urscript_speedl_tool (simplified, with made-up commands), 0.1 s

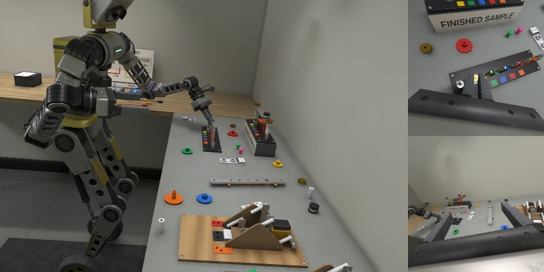R -159 252 832, 93 7 37, 37 4 -93, 110. L 83 475 1396, 56 77 -30, -47 0 -88, 10. Base. Camera 535, 4 37 93, 99 -10 0

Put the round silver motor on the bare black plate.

right: speedl(in_tool([0.000, 0.000, 0.000, 0.00, 0.00, 0.00]), a=5)
right: rq_move(0)
left: speedl(in_tool([-0.026, 0.000, 0.031, 0.00, 0.00, 0.00]), a=5)
left: rq_move(255)
set_base([0.000, 0.000, 0.00])
